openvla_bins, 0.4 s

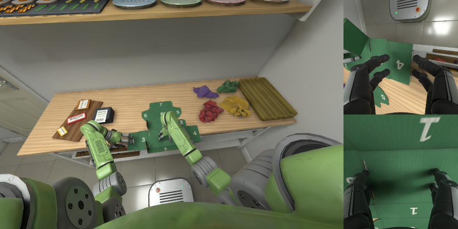R -17 164 840, 0 56 83, -99 10 -8, 126, tips 18 -75 146, 18 74 146, -18 74 146, -18 -75 146. L -304 191 786, 43 46 78, -89 33 30, 49, tips 18 33 147, 18 -32 146, -18 -33 147, -18 33 147. Base. Camera 1659, 0 -57 -82

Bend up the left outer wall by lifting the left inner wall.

128 128 128 128 128 128 239 128 128 128 128 128 128 128 127 128 128 129 128 136 148 147 127 127 127 100 128 128 128 128 128 128 128 128 128 128 128 128 128 128 128
